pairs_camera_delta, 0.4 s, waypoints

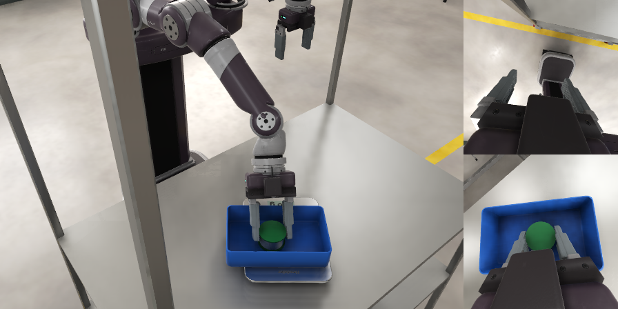R 81 158 886, 5 100 2, -100 5 -7, 55. L 177 -304 1269, 0 76 65, -80 39 -46, 94. Camera 744, 1 -76 -65

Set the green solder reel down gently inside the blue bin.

R: position x=+0 y=+2 z=+1 rotation rx=-0.1 ry=+0.0 rz=+0.0 grip=+17 | L: position x=+0 y=+1 z=+0
